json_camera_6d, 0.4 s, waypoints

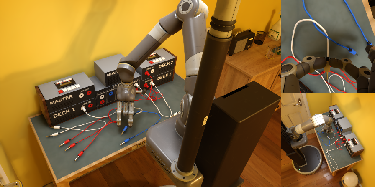R -79 100 1343, -5 82 58, -3 58 -82, 4, tips 0 -16 157, 30 97 175, 0 12 160, -30 97 175. Camera 996, 4 -78 -63
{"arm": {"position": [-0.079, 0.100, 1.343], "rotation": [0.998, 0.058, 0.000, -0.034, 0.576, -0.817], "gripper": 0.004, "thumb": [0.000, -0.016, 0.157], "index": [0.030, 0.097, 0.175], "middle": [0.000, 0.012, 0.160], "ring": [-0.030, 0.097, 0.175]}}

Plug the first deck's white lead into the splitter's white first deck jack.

{"arm": {"position": [-0.079, 0.051, 1.371], "rotation": [0.859, 0.354, -0.370, -0.506, 0.475, -0.720], "gripper": 0.000, "thumb": [0.000, 0.001, 0.146], "index": [0.030, 0.095, 0.176], "middle": [0.000, -0.015, 0.140], "ring": [-0.030, 0.095, 0.176]}}
